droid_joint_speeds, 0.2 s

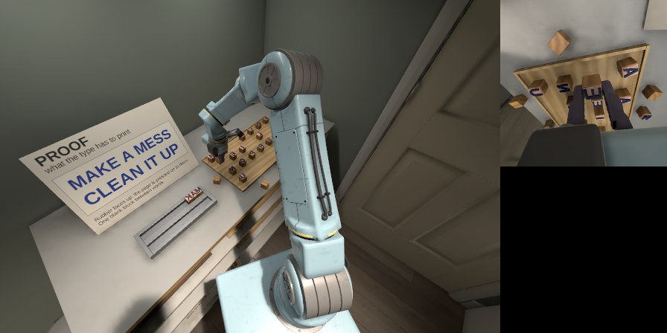R joints 8 38 28 102 -38 53 -103, 561 99 77, -1 0 -100, 86 51 0, 25. Torso joints 461. Head -18 49. Camera 14 160 645, 63 -21 -75, -31 -95 0

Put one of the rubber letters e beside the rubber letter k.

[-0.28, -0.20, 0.05, 0.29, 0.07, -0.11, 0.41, 1.00, 0.000, 0.00, 0.00]
